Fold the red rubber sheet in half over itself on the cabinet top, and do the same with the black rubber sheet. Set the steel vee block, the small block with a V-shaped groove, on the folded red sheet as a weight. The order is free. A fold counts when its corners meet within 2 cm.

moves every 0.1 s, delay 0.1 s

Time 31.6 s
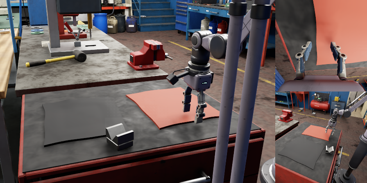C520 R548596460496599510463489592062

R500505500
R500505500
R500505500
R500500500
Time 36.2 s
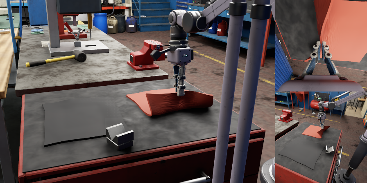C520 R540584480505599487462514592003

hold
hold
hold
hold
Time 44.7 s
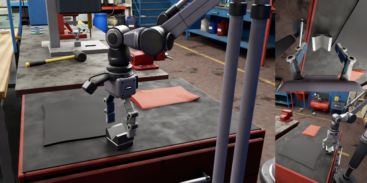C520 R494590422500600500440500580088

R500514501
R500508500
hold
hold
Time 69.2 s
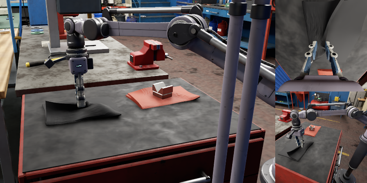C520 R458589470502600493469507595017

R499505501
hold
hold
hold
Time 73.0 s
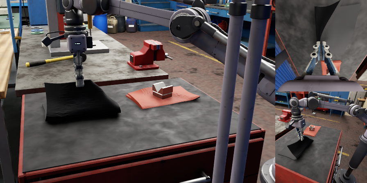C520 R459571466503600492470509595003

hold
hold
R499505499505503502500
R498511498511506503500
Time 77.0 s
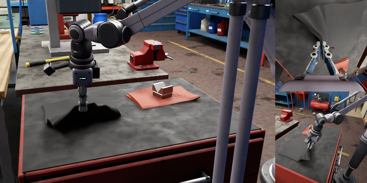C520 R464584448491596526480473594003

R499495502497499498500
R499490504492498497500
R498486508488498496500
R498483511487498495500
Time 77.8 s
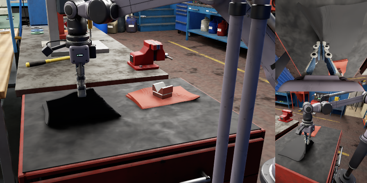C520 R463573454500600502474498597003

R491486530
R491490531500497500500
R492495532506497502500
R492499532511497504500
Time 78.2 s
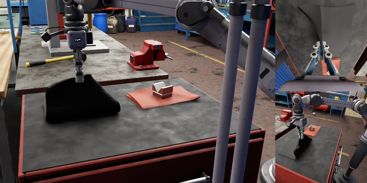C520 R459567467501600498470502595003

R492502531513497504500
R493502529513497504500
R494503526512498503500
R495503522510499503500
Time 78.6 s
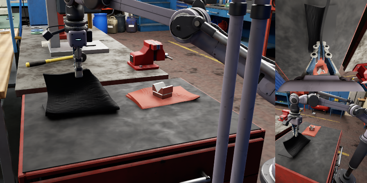C520 R456567480495599514466485593003

R495504517507499502500
R496503513506499502500
R498501507
hold
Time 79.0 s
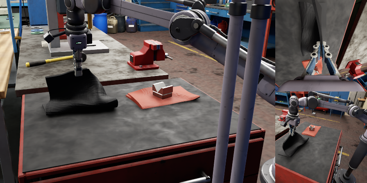C520 R454569487492597524466475591003

R500500500
hold
hold
hold
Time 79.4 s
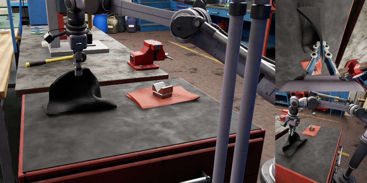C520 R454569488491596526466473590003

hold
hold
hold
hold
R505500499499503501500
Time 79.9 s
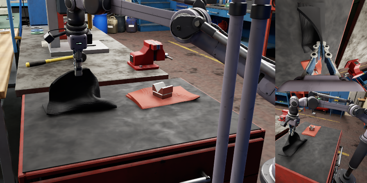C520 R454569488491596526466473590003

R511500498497507501500
R515500499495510501500
R517500500494512501500
R519501501495514502500
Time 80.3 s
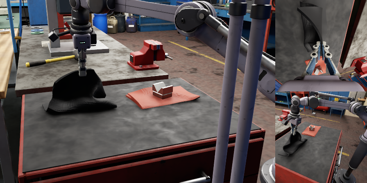C520 R459569487493597522476477594003

R518502502495516502500
R515506506497516502500
R512509508499514502500
R507512509500510502500
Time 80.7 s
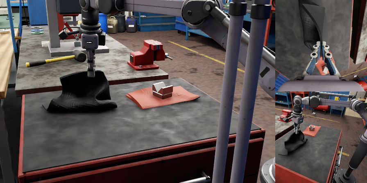C520 R466571489494598518498482598003

R503513510500507501500
R501511508500505501500
R500508506501504501500
hold
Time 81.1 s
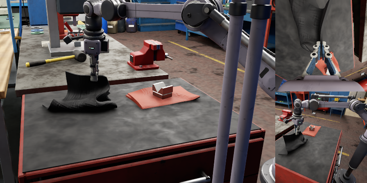C520 R467575493494598518508482598003

hold
hold
hold
hold
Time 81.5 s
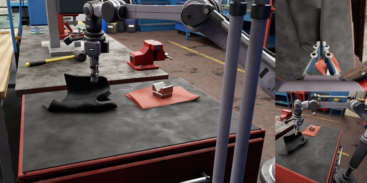C520 R467576493494598519510482598003

hold
hold
hold
R499505499
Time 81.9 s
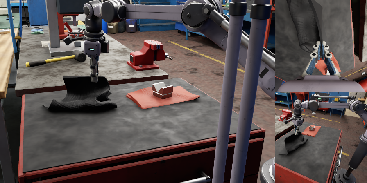C520 R467576493494598519509482598003

R497510498499500500500
R494513495498499499500
R492512492498497499500
R489508488498495498500
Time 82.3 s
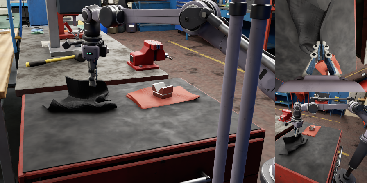C520 R465580492494598517508483598003

R486503485497493498500
R484500482497492498500
R485500483497491498500
R487500485497491498500
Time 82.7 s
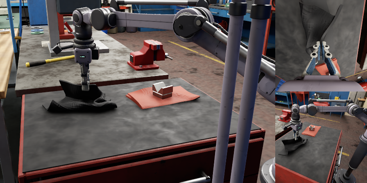C520 R459582485496599513497486599003

R489500487498492498500
R492500489498493499500
R494500492499495500500
R496500496500497500500
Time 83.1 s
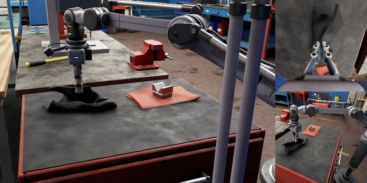C520 R455582480496599510486490598003

hold
hold
hold
hold
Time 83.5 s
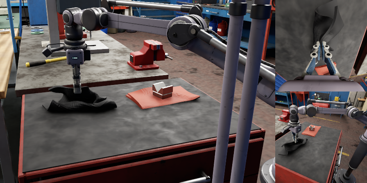C520 R454582479496599510484489598003

hold
hold
hold
R502497496501502500500
R504493492502505501500
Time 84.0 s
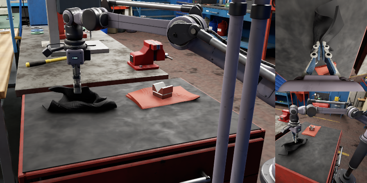C520 R454582479496599510484489598003

R505490487504508503500
R507489485505509503500
R509489481505510504500
R511489477506512504500
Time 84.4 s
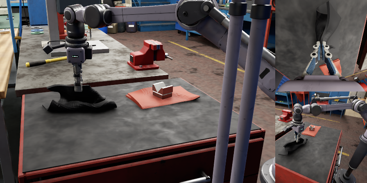C520 R457578474494599516495484599003

R512493473507513505500
R513497469507513506500
R513500467507511506500
R513502466507509505500
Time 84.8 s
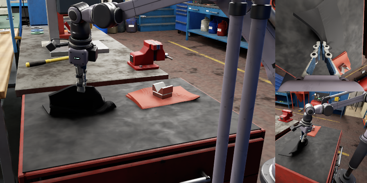C520 R462575463491596527514475596003

R512504467506506503500
R511507467505503502500
R509511469505499501500
R507516469505496500500
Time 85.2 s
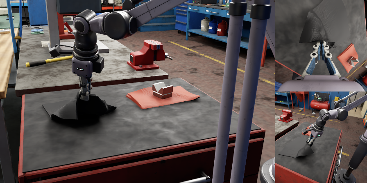C520 R467577449488592536524467591003

R506518470504494498500
R506517472503492496500
R506515474502490495500
R506513477502488494500
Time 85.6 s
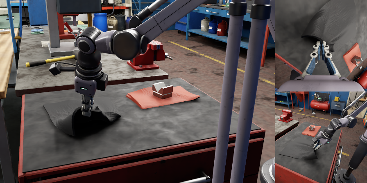C520 R470584436486590541516461591003

R505511480502487494500
R504509483502487494500
R503507486501489494500
R502506490501491495500
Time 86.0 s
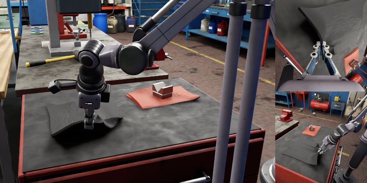C520 R472589428486590542499458591003

R501503494
R500501498500498499500
hold
hold
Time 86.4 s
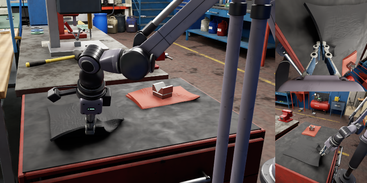C520 R473591424487590541487457589003

hold
R504500497500498500500
R508500492501496499500
R511501488501495498500
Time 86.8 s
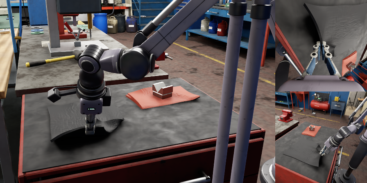C520 R474591424486590541486457589003

R513501486501495497500
R513501486501494497500
R513501487500494497500
R511501490500495497500
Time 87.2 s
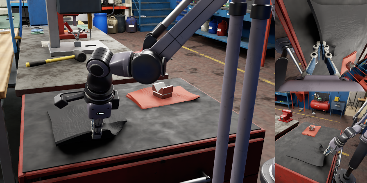C520 R479591418486590542478456587003

R508501492500497498527
R504500496
hold
R500500500
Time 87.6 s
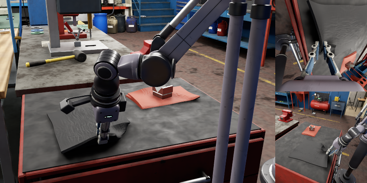C520 R482591415486590541473457586021

R500499500500500500526
R501490497
R502481496500499500500
R503480499498495498500
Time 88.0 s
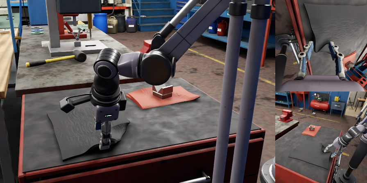C520 R482590415486590541472457586056

R502483503495491495500
R502489508493488494500
R502495511492486494500
R503499513492485493500
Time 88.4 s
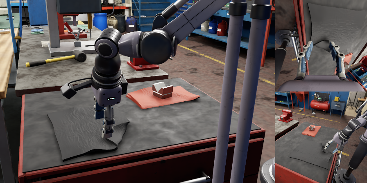C520 R484582416487593534460464584056

R502501514492485493500
R502503514492485493500
R502503514492485493500
R502503513492485493500
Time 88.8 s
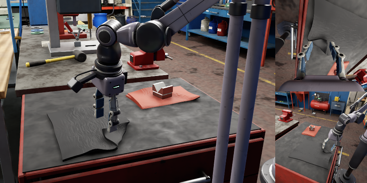C520 R484583421491598519439479576056

R502503513492485493500
R502502514492485493500
R502502514492485493500
R502503513492485493500
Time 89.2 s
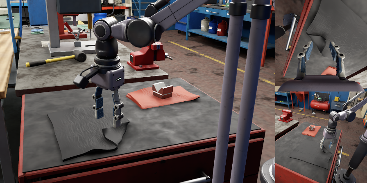C520 R485584427498600506422495562056

R502502512492487494500
R501501507495492496500
hold
R500501500
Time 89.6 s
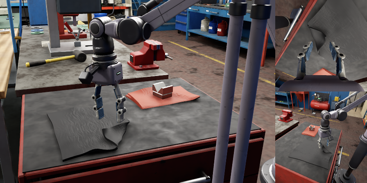C520 R486584432507600496412508547056

hold
R500500500500499500496
R498503497500494500500
R497506494501488501500
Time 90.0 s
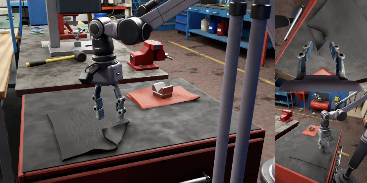C520 R486584432507600496412508546055

R497508494501485502500
R498508496501485502500
R498510497500487501500
R499512498500489501500
